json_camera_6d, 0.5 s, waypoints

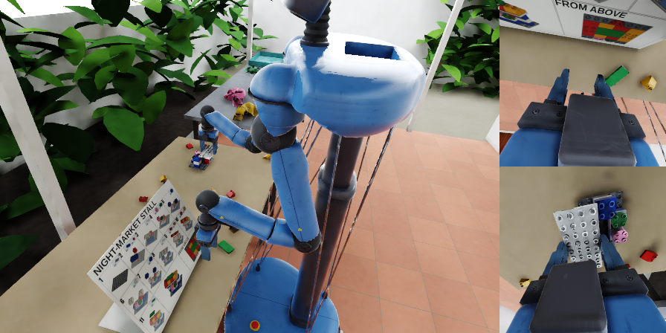R -225 -88 1577, -5 83 55, -95 -21 23, 63. L -141 296 1014, -5 84 55, 28 -51 81, 50. Base. Camera 898, 5 -83 -55
{"right": {"position": [-0.225, -0.088, 1.577], "rotation": [-0.306, 0.512, -0.803, -0.951, -0.207, 0.231], "gripper": 0.063}, "left": {"position": [-0.141, 0.296, 1.014], "rotation": [-0.959, -0.193, 0.209, 0.280, -0.515, 0.810], "gripper": 0.050}, "base": [0.000, 0.000, 0.000]}

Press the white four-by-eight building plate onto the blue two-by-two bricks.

{"right": {"position": [-0.261, -0.097, 1.586], "rotation": [-0.307, 0.512, -0.802, -0.950, -0.208, 0.231], "gripper": 0.053}, "left": {"position": [-0.142, 0.296, 1.014], "rotation": [-0.959, -0.193, 0.208, 0.279, -0.517, 0.809], "gripper": 0.050}, "base": [0.000, 0.000, -0.001]}
